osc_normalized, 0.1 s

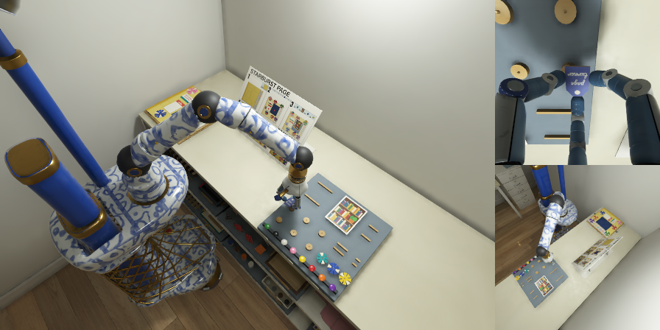R 430 -418 67, -1 -1 -100, 51 86 -1, 31, tips 0 -24 147, 20 12 146, -20 12 146. Base. Camera -65 -696 983, 42 45 -79, 73 -69 0

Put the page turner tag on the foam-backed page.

[0.000, 0.000, 0.000, 0.000, 0.000, 0.000, 0.58, 0.000, 0.000, 0.000, 0.000, 0.000, 0.000, 0.000, 0.000, 0.000, 0.001, 0.073, 0.000]
